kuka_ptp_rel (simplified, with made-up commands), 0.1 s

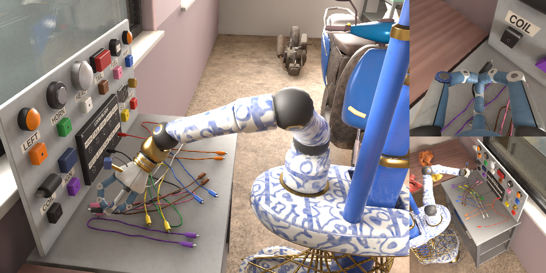R joints -74 49 -69 105 108 48 30, 606 322 104, 56 49 -66, 34 -87 -36, 0, tips 0 -6 133, 7 5 130, -6 7 134. Torso joints 422. Base. Camera 264 972 742, 11 -85 -51, -99 -13 1

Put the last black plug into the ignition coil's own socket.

PTP_REL {A1 2.44, A2 1.59, A3 0.89, A4 -3.49, A5 -0.47, A6 0.23, A7 1.55}
GRIP(0.8)
SET_thumb({thumb_x 0.0, thumb_y 0.1, thumb_z -1.0})
